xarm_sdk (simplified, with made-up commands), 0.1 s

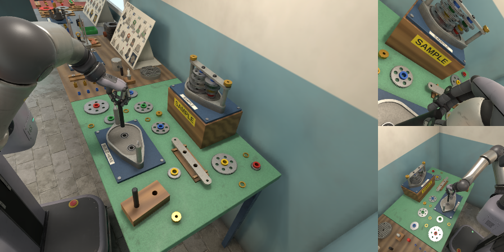R 377 53 192, 0 0 -100, 98 -19 0, 7, tips 13 29 104, 20 48 106, 6 49 105, -8 36 47. Base. Camera 369 -567 636, 30 68 -67, 94 -32 10
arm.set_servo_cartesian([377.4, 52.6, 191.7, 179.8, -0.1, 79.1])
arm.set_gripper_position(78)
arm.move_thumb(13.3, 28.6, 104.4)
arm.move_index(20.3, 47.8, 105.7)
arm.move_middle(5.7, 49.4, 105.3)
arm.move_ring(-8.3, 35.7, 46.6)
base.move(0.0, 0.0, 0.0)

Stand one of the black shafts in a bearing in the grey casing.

arm.set_servo_cartesian([376.5, 51.8, 168.4, 179.2, -0.4, 79.1])
arm.set_gripper_position(0)
arm.move_thumb(14.8, 40.6, 100.4)
arm.move_index(18.8, 41.5, 103.5)
arm.move_middle(5.2, 42.8, 102.4)
arm.move_ring(-8.3, 35.8, 46.6)
